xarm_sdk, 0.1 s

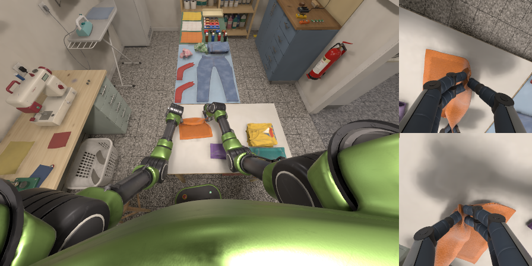R 647 -154 893, 5 5 -100, -90 -42 -7, 1, tips 0 -15 145, 12 3 146, -12 4 147. L 646 52 923, 4 -5 -100, 99 13 4, 0, tips 0 11 145, 12 -6 146, -12 -5 146. Base. Head -9 63. Camera 98 -10 1763, 45 -7 -89, -15 -99 0
right.set_servo_cartesian([646.5, -153.6, 892.6, -176.0, 1.5, -64.8])
right.set_gripper_position(9)
right.move_thumb(0.0, -15.1, 144.9)
right.move_index(11.5, 2.7, 145.7)
right.move_middle(-11.5, 4.0, 146.8)
left.set_servo_cartesian([646.0, 51.7, 923.0, 177.9, 3.1, 97.5])
left.set_gripper_position(0)
left.move_thumb(0.0, 11.0, 144.9)
left.move_index(11.5, -6.4, 146.5)
left.move_middle(-11.5, -5.1, 146.2)
base.move(0.0, 0.0, 0.0)
head.move(-8.7, 63.0)

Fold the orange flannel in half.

right.set_servo_cartesian([637.0, -154.4, 893.6, -178.0, 2.2, -66.3])
right.set_gripper_position(0)
right.move_thumb(0.0, 12.1, 130.2)
right.move_index(11.5, -16.8, 134.7)
right.move_middle(-11.5, -18.0, 134.5)
left.set_servo_cartesian([632.7, 52.5, 919.1, 180.0, 3.0, 96.6])
left.move_thumb(0.0, -16.0, 129.5)
left.move_index(11.5, 14.8, 135.0)
left.move_middle(-11.5, 16.0, 134.9)
base.move(0.2, 0.1, 0.0)
